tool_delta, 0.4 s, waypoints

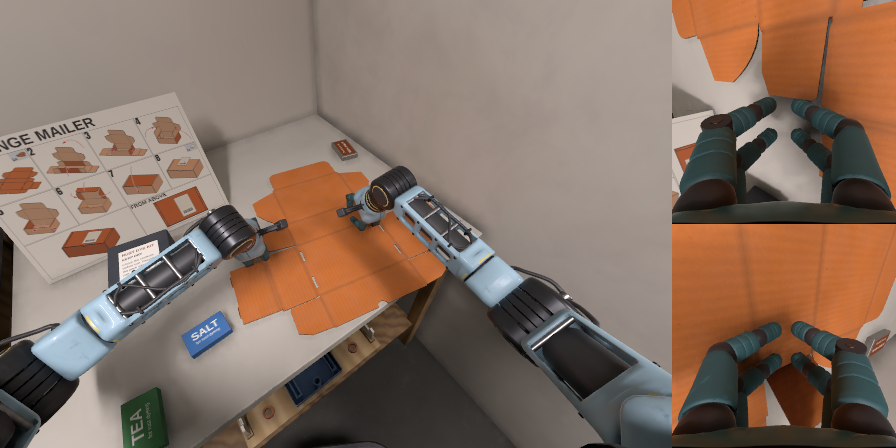R 59 550 534, -23 83 50, -35 -55 76, 8, tips 19 -10 129, 19 15 131, -19 15 131, -19 -10 129. L -193 539 423, -9 83 55, 35 54 -76, 13, tips 17 15 131, 19 -15 131, -19 -15 131, -19 15 131. Base. Head -6 48. Camera 570, 0 74 67, 100 0 0

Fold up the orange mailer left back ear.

R501495509501500500516t501485505i500500500m500500500r500484505 L522482479500512500501t502501501i500500500m500500500r500501501 B500500500 E500500
